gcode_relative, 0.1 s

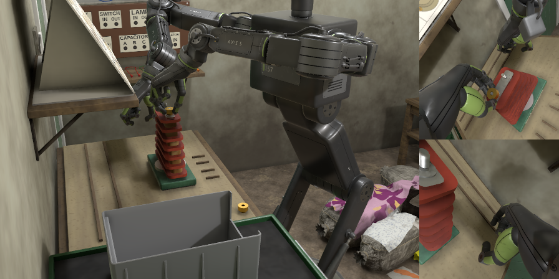R 475 -218 118, 0 -1 -100, 100 0 0, 23, tips 17 20 106, 17 73 107, 6 44 74, -10 40 66, -22 39 59. L 475 -40 217, 0 0 -100, -63 78 0, 15, tips 14 -32 123, 24 -65 125, 6 -59 124, -10 -43 56, -22 -42 50. Base. Camera 1092 956 630, -55 -73 -40, -80 61 -1

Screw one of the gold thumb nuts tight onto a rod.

T1 G91 G1 X0.0 Y0.0 Z0.0 A0.0 B0.0 C0.0 S23.2
T2 G91 G1 X-0.5 Y-1.3 Z0.0 A-0.1 B0.2 C-8.0 S0.1
T2 M100 (middle) -0.3 0.4 1.0
